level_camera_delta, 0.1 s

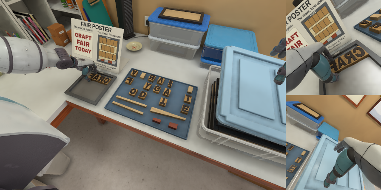R 420 265 320, 0 100 0, 50 0 87, 119, tips 21 -14 152, 30 130 154, 6 130 155. L -355 649 660, 1 100 1, -37 1 -93, 36, tips 22 -19 153, 22 -96 154, 9 -55 80. Camera 1464, 0 80 60, 100 0 0

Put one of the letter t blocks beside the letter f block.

R500500500t500500500i500500500m500500500 L499489500500500500501t500500500i500499500m500500507
